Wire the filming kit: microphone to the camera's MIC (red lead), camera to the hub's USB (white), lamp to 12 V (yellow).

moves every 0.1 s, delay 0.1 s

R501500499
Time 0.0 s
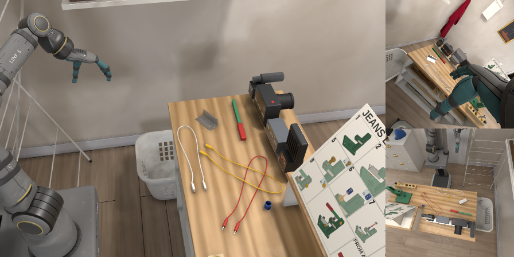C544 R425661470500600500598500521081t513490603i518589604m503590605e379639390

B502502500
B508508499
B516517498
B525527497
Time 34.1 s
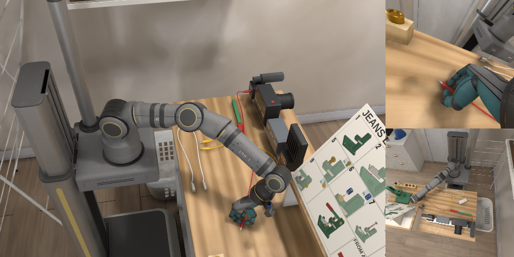C544 R541754403509596474407517532002t514527591i515548591m505536563e501685453

Rt501511493i502489493m500500498
Rt503519487i504483487m500500497
Rt503521486i504481485
Rt502519490i502482488m500500497
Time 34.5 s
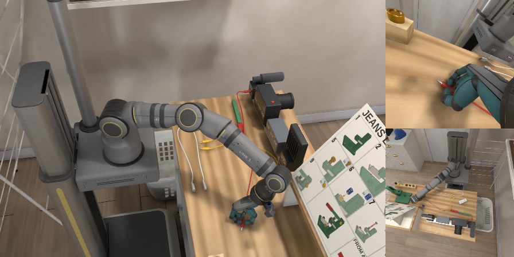C544 R541754403509596474407517532000t515529589i517547591m505536561e501685453

Rt502517491i503483489m500500497
Rt503519488i504481486
R501501500t503521486i505479483m500500497
hold
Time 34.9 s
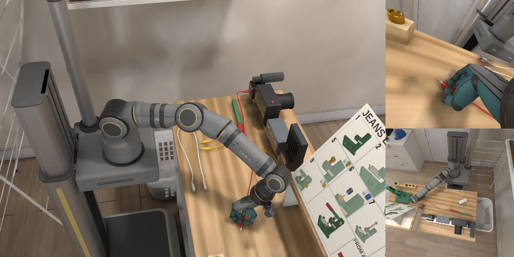C544 R541754403509596474407517532000t515530590i516546592m506536557e501685453

Rm500500497
R501498501
R501484507500496500500
R500466514500492500500m500501499
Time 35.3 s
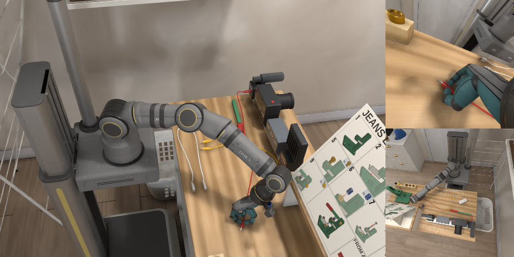C544 R541754403509596474407517532000t515530590i516546592m506536554e501685453

R499450527500484501500t503518489i505482486m500501499
R498444539500478501500t502514492i503486489m500501498
R499443547500473502500t502515492i504485488
R498443550500471502500t502517490i504483486
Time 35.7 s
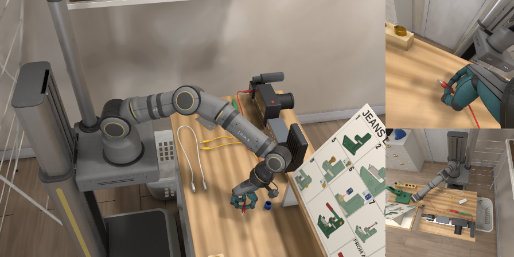C544 R541740411513596475403517516000t515530590i516546592m506538553e498672463

R498445552500470502500t503519488i505481484
R498448554500469502500t503521486i505480482m500500501
R499456559500468502500
R500466563499468502500
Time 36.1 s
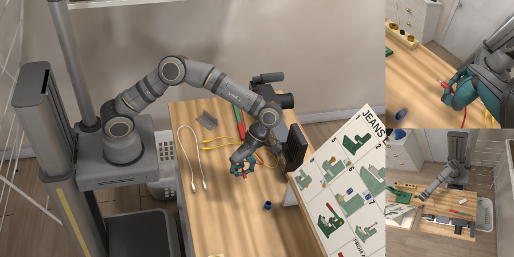C544 R540720430520596481403516480000t515530589i516546592m506538552e486656477

R501480568499468502500
R501492571499469502500
R501502573499469502500
R502507573499470502500
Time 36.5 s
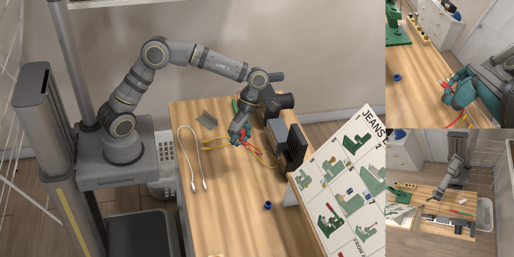C544 R540711453524596489419514444000t515530589i516546592m506538553e473647485

R502509573500470501500
R502510573500471501500
R500513572500470501500t503519489i505480483
R499517571499470501500t502515492i504483487m500500499
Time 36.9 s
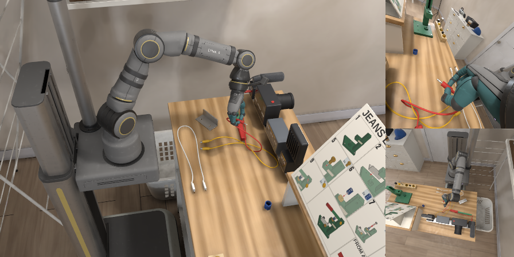C544 R541714480525597497445512417000t515530589i516546592m506538553e467646491

R497523569499469501500t501511495i503487490m500501498
R496529567499470500500t501508497i503489492m500501499
R495536563499470500500t501509496i503488491
R496540560500471500500t501512494i503486489m500500501
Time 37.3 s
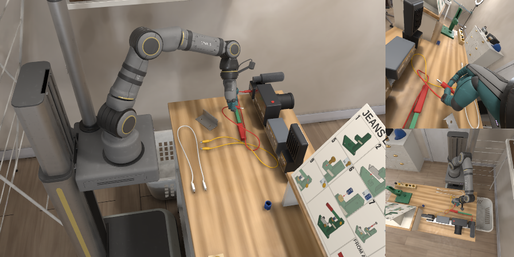C544 R540722506524597504479509403000t515529590i516546592m506539551e464648499

R505541553500474500500t502515492i504484487
R515538545500479500500t502517490i504483485m500499501
R524530529500487500500t502519489i504481483
R526520515t502521487i505480481
